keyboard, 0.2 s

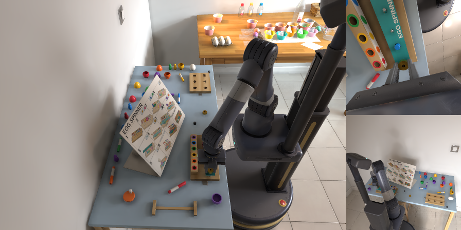R 123 898 566, 2 100 0, 100 -2 -6, 25. Base. Camera 957, -3 70 71, 100 5 0

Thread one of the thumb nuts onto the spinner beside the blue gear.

> e22 z12
